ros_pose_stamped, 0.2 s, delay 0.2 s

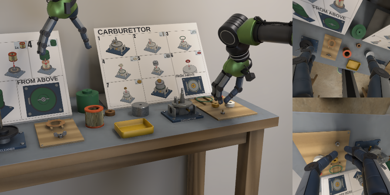R 467 -206 58, 26 20 -94, 10 97 23, 15, tips 0 -17 146, 12 15 146, -12 15 146. L 716 221 239, 4 0 -100, 0 -100 0, 126, tips 0 75 145, 12 -74 147, -12 -74 147. Base. Camera -308 627 423, 79 -54 -31, -57 -82 -1
right_pose: {position: {x: 0.4674, y: -0.2057, z: 0.0584}, orientation: {x: 0.062, y: 0.984, z: 0.110, w: 0.126}}
right_gripper: {position: 0.0154}
right_thumb: {thumb_x: 0.0000, thumb_y: -0.0170, thumb_z: 0.1455}
right_index: {index_x: 0.0115, index_y: 0.0155, index_z: 0.1464}
right_middle: {middle_x: -0.0115, middle_y: 0.0155, middle_z: 0.1464}
left_pose: {position: {x: 0.7157, y: 0.2207, z: 0.2391}, orientation: {x: 1.000, y: 0.000, z: 0.020, w: 0.000}}
left_gripper: {position: 0.1261}
left_thumb: {thumb_x: 0.0000, thumb_y: 0.0752, thumb_z: 0.1454}
left_index: {index_x: 0.0115, index_y: -0.0741, index_z: 0.1465}
left_middle: {middle_x: -0.0115, middle_y: -0.0741, middle_z: 0.1465}
base: {forward: 0.0000, left: 0.0000, turn_left: 0.000}

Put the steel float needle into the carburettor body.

right_pose: {position: {x: 0.4697, y: -0.2075, z: 0.0330}, orientation: {x: 0.063, y: 0.984, z: 0.109, w: 0.127}}
right_gripper: {position: 0.0156}
right_thumb: {thumb_x: 0.0000, thumb_y: -0.0167, thumb_z: 0.1452}
right_index: {index_x: 0.0115, index_y: 0.0158, index_z: 0.1465}
right_middle: {middle_x: -0.0115, middle_y: 0.0158, middle_z: 0.1465}
left_pose: {position: {x: 0.7159, y: 0.2206, z: 0.2389}, orientation: {x: 1.000, y: 0.000, z: 0.019, w: 0.000}}
base: {forward: 0.0000, left: -0.0001, turn_left: 0.000}
